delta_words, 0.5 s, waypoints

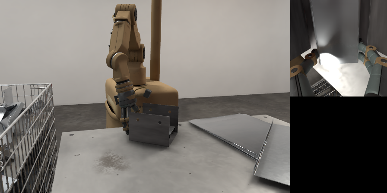R -32 272 731, 26 96 -10, -35 0 -94, 66, tips 0 -41 122, 10 39 123, -10 39 123. Camera 299, 0 22 97, 100 -1 0

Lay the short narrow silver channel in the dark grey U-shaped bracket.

R down 9 tipaway 0 close 15t500538490i500466492m500467493
